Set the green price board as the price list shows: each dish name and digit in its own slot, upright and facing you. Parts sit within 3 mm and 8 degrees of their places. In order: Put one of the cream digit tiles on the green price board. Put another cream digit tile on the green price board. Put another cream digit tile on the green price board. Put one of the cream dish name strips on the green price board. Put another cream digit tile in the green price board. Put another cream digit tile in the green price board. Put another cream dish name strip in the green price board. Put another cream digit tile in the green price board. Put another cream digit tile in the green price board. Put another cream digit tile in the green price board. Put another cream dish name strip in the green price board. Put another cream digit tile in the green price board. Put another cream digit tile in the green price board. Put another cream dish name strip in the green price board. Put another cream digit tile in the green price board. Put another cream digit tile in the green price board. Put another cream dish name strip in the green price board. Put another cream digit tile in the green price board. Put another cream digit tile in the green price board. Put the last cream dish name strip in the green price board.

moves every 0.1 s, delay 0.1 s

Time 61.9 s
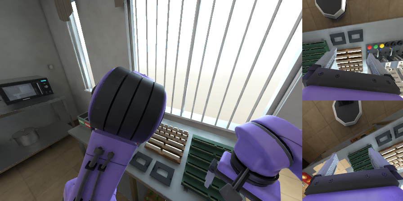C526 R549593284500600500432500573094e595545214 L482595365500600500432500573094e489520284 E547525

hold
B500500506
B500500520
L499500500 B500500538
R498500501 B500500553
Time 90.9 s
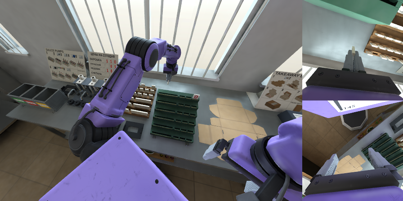C552 R546583255500600500427500568094e607538199 L531628400501600506402500520007e489543331 E543551

L536477459498551503500
L534476457498552502500
L531476454498552502500
L529477454498550502500
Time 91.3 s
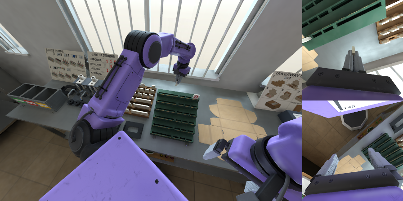C552 R546583255500600500427500568094e607538199 L544619385501600504436498577007e490537325 E543551

L526480456498547502500
L524483459498543501500
L520488464498537501500
L517493470498531500500
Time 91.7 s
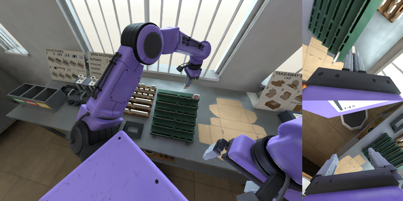C552 R546583255500600500427500568094e607538199 L553613371500600502484498599007e490531321 E543551

L512500478499524500500
L509507485499516500500
L505517492500509500500
L502522497
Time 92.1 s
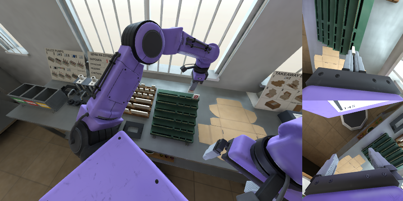C552 R546583255500600500427500568094e607538199 L559613361500600500519500598007e491530320 E543551

L500521499
L500514500
L500507500
L500503500
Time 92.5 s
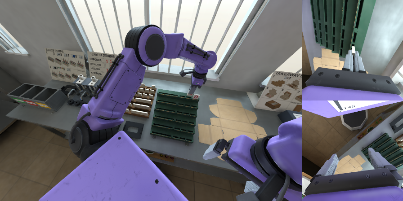C552 R546583255500600500427500568094e607538199 L559620360500600500521500598007e492532320 E543551

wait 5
L499500500
hold
hold
hold
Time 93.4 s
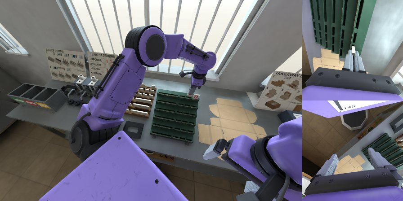C552 R546583255500600500427500568094e607538199 L559620360500600500521500598007e492533321 E543551

L499501500
L499503500
L499505500
L499507500
L500507500
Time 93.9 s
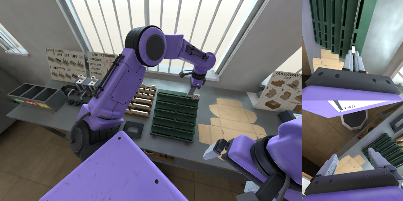C552 R546583255500600500427500568094e607538199 L559621360500600500521500598007e492533321 E543551

L500507500
L500506500
L500506500
L499506500
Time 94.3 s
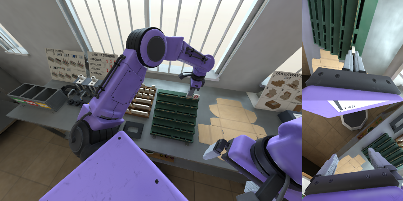C552 R546583255500600500427500568094e607538199 L559624360500600500521500598007e493534321 E543551

L499506500
L499505500
hold
hold
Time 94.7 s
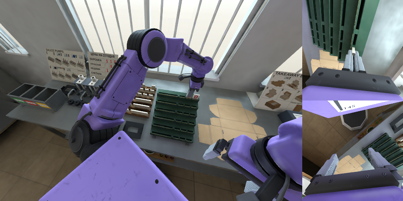C552 R546583255500600500427500568094e607538199 L559626360501600500521499598007e493535322 E543551

hold
L500500500499500501515
hold
L500500500500500500500
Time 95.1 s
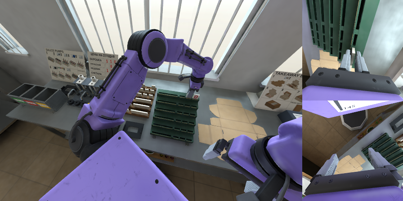C552 R546583255500600500427500568094e607538199 L559626360500600500521500598022e493535322 E543551

hold
hold
L500495500
L500488500
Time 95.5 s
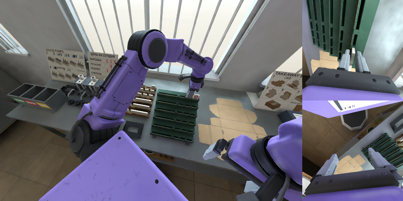C552 R546583255500600500427500568094e607538199 L559626360500600500521500598022e494535322 E543551

L498478501500498500500
L493472503500495500500
L481473509500486500500
L469480515500477500500
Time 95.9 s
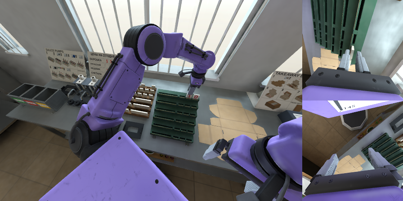C552 R546583255500600500427500568094e607538199 L557618361500600500517500599022e491532320 E543551

L455491522500467500500
L445501528499460500500
L438509532499455501500
L435514533499452501500
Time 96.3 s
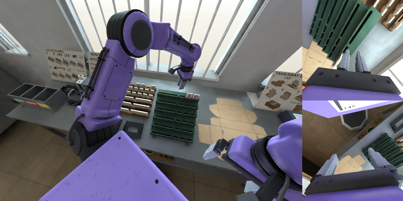C552 R546583255500600500427500568094e607538199 L540615370501600500473500596022e483525320 E543551

L434516533500451501500
L434517533500450500500
L434517533501451501500
L433517533500451501500
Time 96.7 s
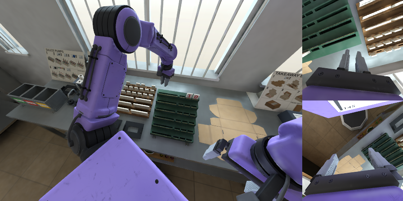C552 R546583255500600500427500568094e607538199 L515621382501600499421501561022e476524322 E543551

L434517533500451501500
L434517533500451500500
L434517533501451501500
L433517533501451501500
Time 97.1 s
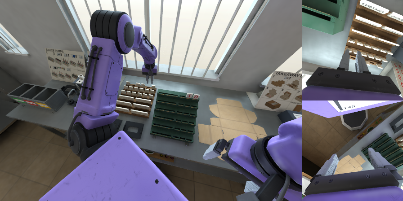C552 R546583255500600500427500568094e607538199 L490628394501600499400501501022e471526326 E543551

L434517533501451501500
L434518534501451500500
L435518533501452500500
L437519532500453500500
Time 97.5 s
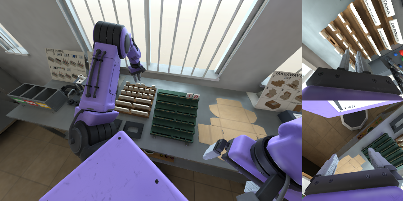C552 R546583255500600500427500568094e607538199 L469633405500600500415500447022e466534334 E543551

L443521529500457501500
L449524526501463501500
L459528521501470501500
L469530516501477500500
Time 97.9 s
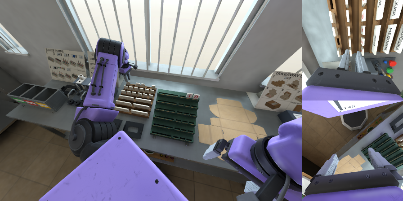C552 R546583255500600500427500568094e607538198 L444643417500600499461499408022e459548343 E543551

L481531510501485500500
L490529506501493500500
L498522502501498500500
L500514501
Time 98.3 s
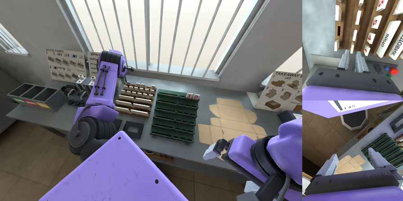C552 R546583255500600500427500568094e607538198 L437654420500600499479499402022e454561347 E543551

L501507500
L501503500
hold
hold
